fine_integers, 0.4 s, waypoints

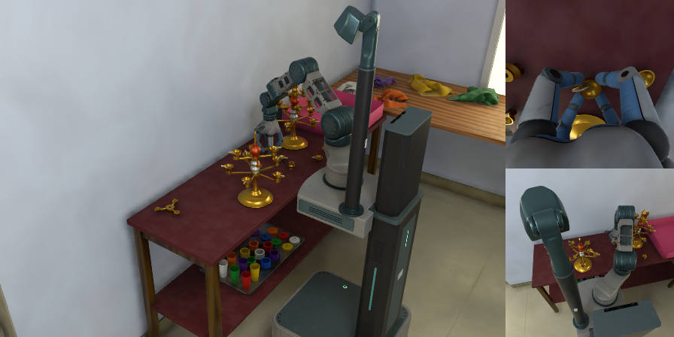R 578 -241 44, 1 0 -100, 69 -72 0, 35, tips 0 -27 157, 27 0 157, 0 28 157, -27 0 157. Base. Camera -709 1617 1273, 51 -69 -51, -80 -60 0
57798,-24072,4388,29141,11702,86,3541,0,-2666,15700,2713,0,15698,0,2775,15704,-2729,0,15744,0,0,0

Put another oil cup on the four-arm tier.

55705,-18595,10902,25872,17857,53,2074,0,-1945,15406,1432,0,15192,0,1524,15180,-1404,0,15206,-1,2,1
